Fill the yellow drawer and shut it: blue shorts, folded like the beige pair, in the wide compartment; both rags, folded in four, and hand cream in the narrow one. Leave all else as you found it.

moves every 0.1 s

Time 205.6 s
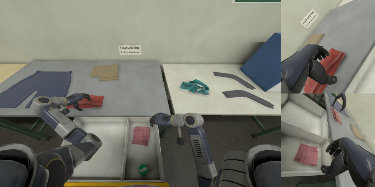C550 R531647305488599506409487539043t515518624i521576625m504576625r487576622l473578610e570630225 L406640343508598516454518413071t515496624i521410625m504410625r487409621l473408608e441626274 E500550

R534487506502511503500t500498500i500501500m500501500r500502500l500501500 L513503509498513501500e488497503
R536488506502511503500e494501500 L513503509499513501500e488496503
R537489507501510503500i500502500m500502500r500502500l500502500e489503506 L513503508499514501500e488496503
R538490508501510503500e482505514 L514503508498514502500e488494504
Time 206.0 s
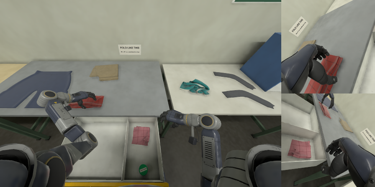C550 R547641309485598512418481554046t515516624i521577625m504577625r487578622l472580610e567631225 L412642348509599511435514426071t515496624i521410625m504410625r487409621l473408608e436624275 E500550

R538490508502511503500t500498500l500502500e474507522 L513502509498513502500e488494505
R536492508502511503500m500501500r500501500e461507535 L513503509498513501500e487494505
R532494507501510502500i500502500m500502500r500502500l500502500e449504553 L513503508499513501500e488493506
R528495506501510502500m500501500e457498554 L512503508499513501500e491492509
